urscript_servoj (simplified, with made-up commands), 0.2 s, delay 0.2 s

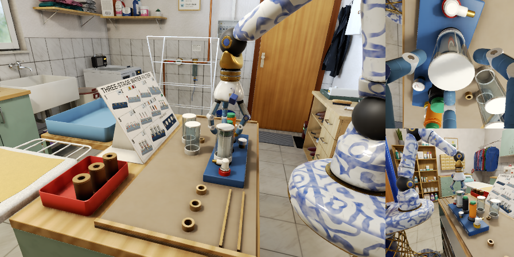R joints -39 15 -53 118 15 54 -7, 430 -50 163, 0 -1 -100, 97 -25 0, 68, tips 0 -41 147, 36 21 147, -37 21 147. Torso joints 558. Base. Camera 349 614 422, 26 -89 -37, -96 -28 2
servoj([-0.6851, 0.2698, -0.9251, 2.0527, 0.2604, 0.9399, -0.1219])
rq_move(133)
set_thumb([0.000, -0.041, 0.147])
set_index([0.036, 0.021, 0.147])
set_middle([-0.037, 0.021, 0.147])
set_torso([0.558])
set_base([0.000, 0.000, 0.0000])

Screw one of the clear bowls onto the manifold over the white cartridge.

servoj([-0.5517, 0.2318, -0.7662, 2.0519, 0.1951, 0.9313, -0.9326])
set_base([0.000, 0.000, -0.0001])
